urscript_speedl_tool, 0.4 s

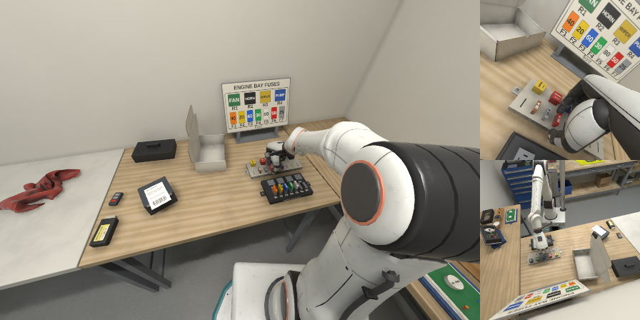R 162 596 566, 0 100 -1, -21 1 98, 22, tips 21 36 177, 22 97 178, 9 62 105, -14 57 94, -31 55 84. Base. Camera 641, 0 69 72, 100 0 0

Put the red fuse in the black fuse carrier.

speedl(in_tool([0.000, 0.000, 0.000, 0.00, 0.00, 0.00]), a=5)
rq_move(228)
set_thumb([0.000, 0.013, 0.000])
set_index([-0.002, -0.009, 0.000])
set_middle([0.000, 0.000, 0.000])
set_ring([0.000, 0.000, 0.000])
set_little([0.000, 0.000, 0.000])
set_base([0.000, 0.000, 0.000])
